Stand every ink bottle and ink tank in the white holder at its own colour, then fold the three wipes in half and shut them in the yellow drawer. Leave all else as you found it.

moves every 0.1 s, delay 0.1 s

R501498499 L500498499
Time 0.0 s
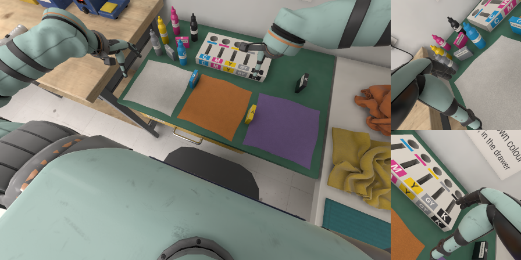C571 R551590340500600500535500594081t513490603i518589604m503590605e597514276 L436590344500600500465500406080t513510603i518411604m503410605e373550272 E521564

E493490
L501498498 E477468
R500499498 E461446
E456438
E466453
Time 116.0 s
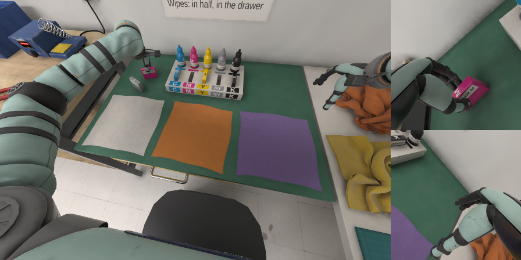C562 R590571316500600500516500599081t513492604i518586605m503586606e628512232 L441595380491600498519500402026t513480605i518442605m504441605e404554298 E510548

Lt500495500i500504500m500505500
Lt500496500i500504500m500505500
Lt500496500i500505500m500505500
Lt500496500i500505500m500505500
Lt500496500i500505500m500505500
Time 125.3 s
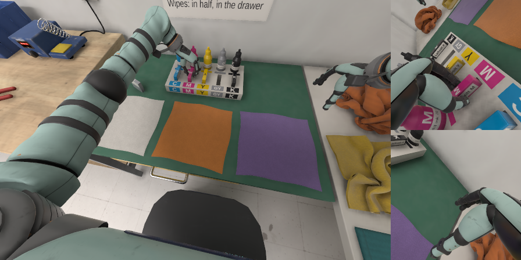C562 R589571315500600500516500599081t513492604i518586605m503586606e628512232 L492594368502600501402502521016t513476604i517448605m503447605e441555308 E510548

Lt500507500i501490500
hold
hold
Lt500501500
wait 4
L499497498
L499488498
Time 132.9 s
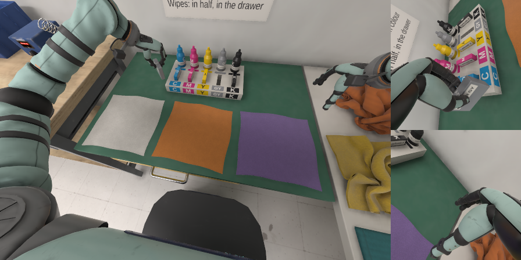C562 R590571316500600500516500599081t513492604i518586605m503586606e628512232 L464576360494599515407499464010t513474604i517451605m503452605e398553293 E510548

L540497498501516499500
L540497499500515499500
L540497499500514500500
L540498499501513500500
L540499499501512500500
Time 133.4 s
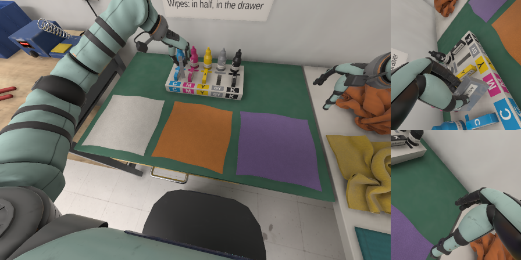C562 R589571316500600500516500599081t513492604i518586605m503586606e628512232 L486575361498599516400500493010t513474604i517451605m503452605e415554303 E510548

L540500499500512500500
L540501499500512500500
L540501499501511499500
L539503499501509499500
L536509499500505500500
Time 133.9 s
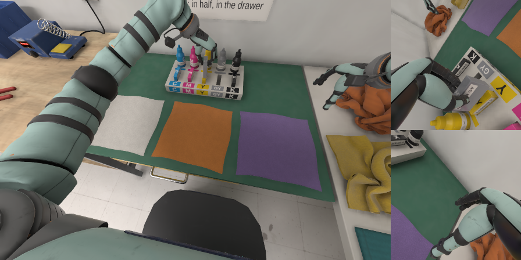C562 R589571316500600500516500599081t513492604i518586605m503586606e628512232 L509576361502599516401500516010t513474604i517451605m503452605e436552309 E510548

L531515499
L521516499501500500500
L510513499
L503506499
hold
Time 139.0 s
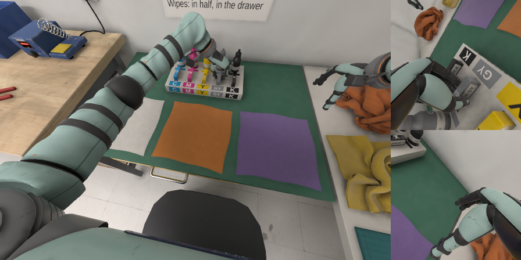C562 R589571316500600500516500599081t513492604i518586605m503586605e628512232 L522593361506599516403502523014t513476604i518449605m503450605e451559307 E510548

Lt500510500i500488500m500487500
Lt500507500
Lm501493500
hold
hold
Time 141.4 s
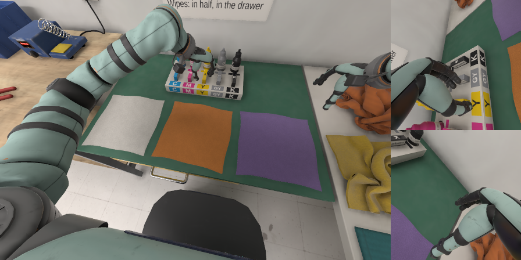C562 R589571316500600500516500599081t513492604i518586605m503586606e628512232 L503579346500599510409504459035t512485604i518437605m504437605e418557304 E510548

L481496493498483500500
L482497494498482500500
L482497494498482499500
L481498494498483499500
L481498495498483499500
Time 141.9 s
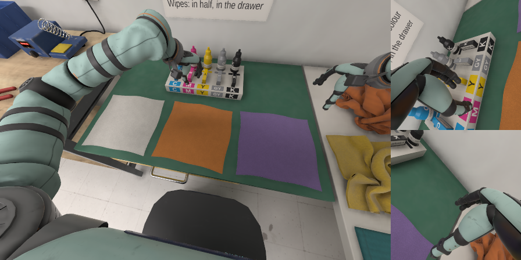C562 R589571316500600500516500599081t513492604i518586605m503586606e628512232 L493578342499600507428504430035t512485604i518437605m504437605e409553300 E510548

L481498497497482500500
L482498498497482500500
L482498498498482499500
L481497499499483499500
L482497500498484500500
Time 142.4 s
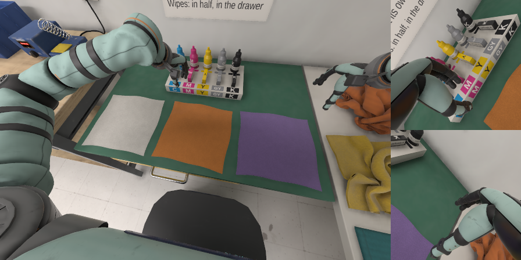C562 R590571316500600500516500599081t513492604i518586605m503586606e628512232 L484578341499600502453502412035t512485604i518437605m504437605e403548298 E510548

L486498501498487500500
L491499501499491500500
L496499500
L498498499500499500500
hold
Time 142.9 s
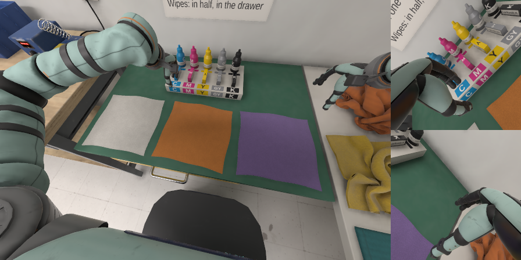C562 R590571316500600500516500599081t513492604i518586605m503586606e628512232 L477577341500600500475500403035t512485604i518437605m504437605e400545296 E510548

hold
L500499499
hold
L500499499
L501499499
hold
L500499499
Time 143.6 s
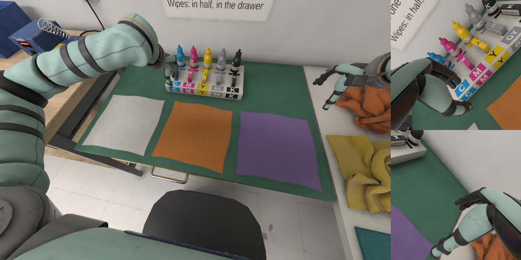C562 R590571316500600500516500599081t513492604i518586605m503586606e628512232 L477577341500600500476500403035t512485604i518437605m504437605e401545297 E510548

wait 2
E494499
E477496
E451493
E421489
E392485
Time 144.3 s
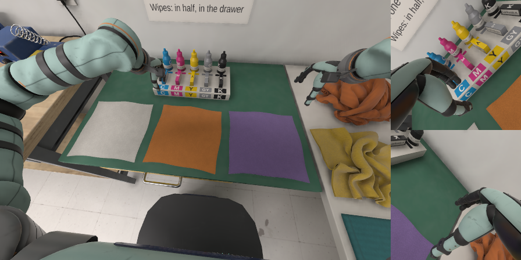C561 R582571322500600500507500600081t513492604i518586605m503586606e627512242 L468578339500600500484500401035t512485604i518437605m504437605e395545288 E505547

E368482
E352480
E342478
E340478
E345479
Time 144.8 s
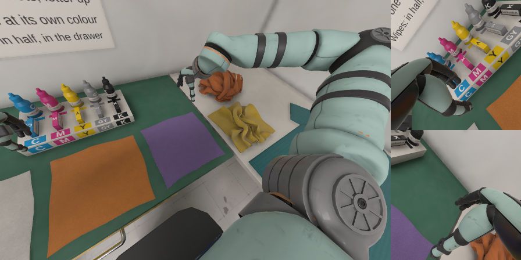C550 R492575349500600500435500576081t513492604i518586605m503586606e580515324 L399581280500600499558500419035t512485604i518437605m504437605e383549193 E459541

E359481
E380484
E406487
E437491
hold
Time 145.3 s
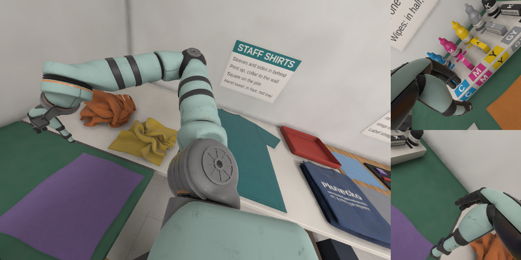C536 R415581312500600500401500516081t513492604i518586605m503586606e499521350 L389587200500600500597500475035t512485604i518437605m504437605e433555123 E419536

hold
hold
hold
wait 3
E505501
E521502
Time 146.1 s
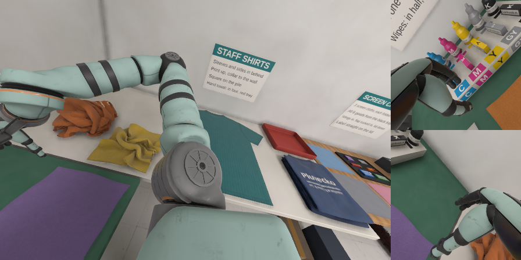C534 R409581305500600500400500508081t513492604i518586605m503586606e489522349 L392588191500600500599500483035t512485604i518437605m504437605e442555118 E415535

E548504
E578506
E607508
E631510
E648511
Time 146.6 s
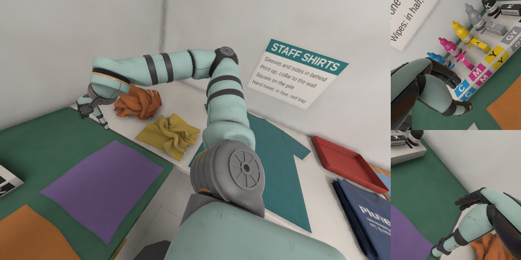C541 R444578334500600500410500544081t513492604i518586605m503586606e535519346 L386585234500600500586500448035t512485604i518437605m504437605e407552147 E436537

E658512
E660512
E654511
E639510
E617509
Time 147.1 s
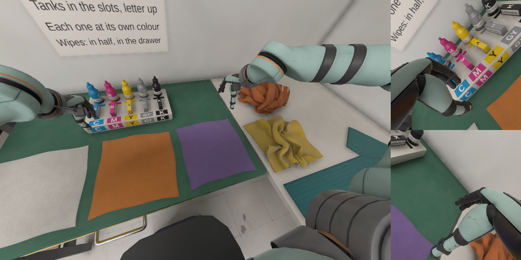C553 R545574341500600500474500596081t513492604i518586605m503586606e615515281 L432580318500600499518500402035t512485604i518437605m504437605e381548246 E485540

E589507
E557504
hold
hold
hold
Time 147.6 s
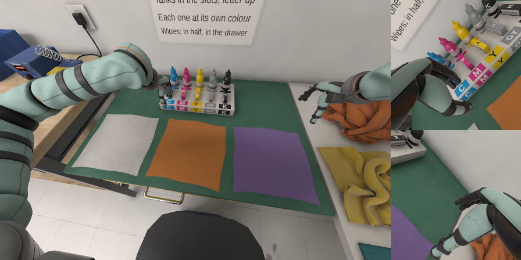C556 R586573317500600500512500599081t513492604i518586605m503586606e628514235 L472580338500600500480500402035t512485604i518437605m504437605e398547290 E508542

hold
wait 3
B496500500
B486501500
B472502500
B459503500
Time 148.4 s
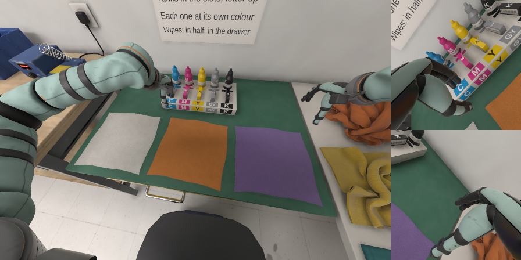C556 R586574316500600499512501599081t513492604i518586605m503586606e627514232 L473580337500600499479499402035t512485604i518437605m504437605e398547289 E508542

B450503500
B444503500
B441504500
B443504500
B448503500
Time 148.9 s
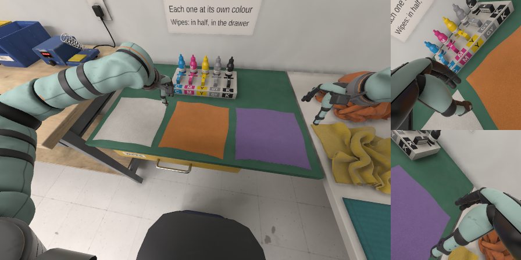C556 R586573316500600500512500599081t513492604i518586605m503586606e628514234 L473579338500600500479500402035t512485604i518437605m504437605e398547291 E508542

B456503500
B467502500
B480501500
hold
B499500500
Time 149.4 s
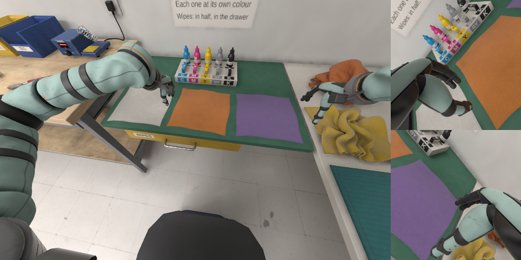C555 R587573318500600500512500599081t513492604i518586605m503586606e628514237 L473579339500600500479500402035t512485604i518437605m504437605e399548293 E508542

B499500500
B498500500
B497500500
B496501500
B495501500
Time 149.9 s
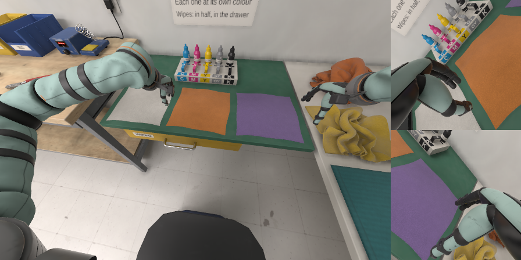C556 R586573316500600500512500599081t513492604i518586605m503586606e628514234 L473580338500600500479500402035t512485604i518437605m504437605e398547291 E508542

B494500500
B493500500
B493500500
B492501500
B491501500
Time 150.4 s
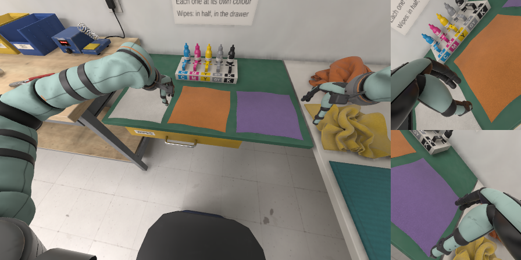C556 R586573316500600500512500599081t513492604i518586605m503586606e628514234 L473580338500600500479499402035t512485604i518437605m504437605e398547291 E508542

B491501500
B491500500
B490500500
B490501500
B490501500
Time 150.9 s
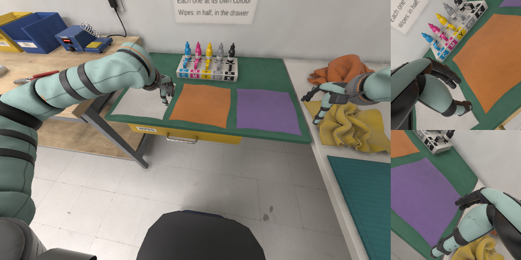C556 R586573316500600500512500599081t513492604i518586605m503586606e628514234 L473580338500600499479499402035t512485604i518437605m504437605e398547291 E508542

B490501500
B489501500
B489500500
B490500500
B490501500
